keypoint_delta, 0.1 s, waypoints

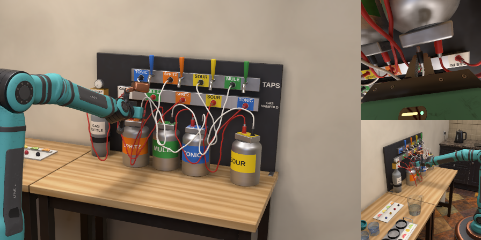R -159 475 2020, 38 23 90, -92 0 39, 14. Camera 1493, 1 24 97, 100 -3 0

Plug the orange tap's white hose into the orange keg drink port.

R500511500488500505514500494
